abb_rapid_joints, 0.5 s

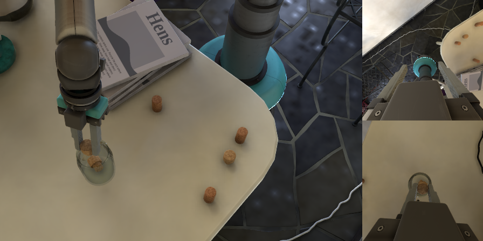R joints 84 81 -112 68 94 -51 27, 362 -588 864, 19 -15 -97, -63 -77 -1, 26. L joints 101 19 -85 91 101 -98 74, 401 -2 1087, 0 0 -100, 0 -100 0, 80. Torso joints 273. Camera 736 -559 1615, -43 20 -88, 35 93 4
T_ROB_R: MoveAbsJ [84.5,81.0,-112.3,67.7,93.9,-51.2,27.5], vmax, fine, tool0;
T_ROB_R: g_MoveTo 25.8;
T_ROB_L: MoveAbsJ [101.1,18.5,-85.3,90.9,100.7,-97.9,73.7], vmax, fine, tool0;
T_ROB_L: g_MoveTo 80.0;
Set_torso [273.4];

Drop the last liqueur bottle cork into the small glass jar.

T_ROB_R: MoveAbsJ [84.0,80.6,-112.4,67.5,94.1,-50.7,27.6], vmax, fine, tool0;
T_ROB_R: g_MoveTo 44.8;
